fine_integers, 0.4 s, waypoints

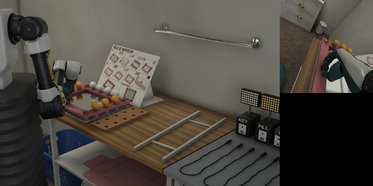R 375 -207 69, 0 0 -100, 86 51 0, 22, tips 14 27 124, 24 62 125, 6 65 126, -10 43 56, -22 41 51. Base. Camera -1496 -664 779, 94 3 -34, 3 -100 -1
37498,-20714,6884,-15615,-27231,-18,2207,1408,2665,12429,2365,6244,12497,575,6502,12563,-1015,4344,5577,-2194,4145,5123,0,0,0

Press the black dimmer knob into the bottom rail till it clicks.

37557,-20823,6534,-15612,-27228,-9,713,1483,4375,11987,2212,5480,12243,568,5500,12166,-1028,4373,5554,-2153,4143,5125,3,17,2
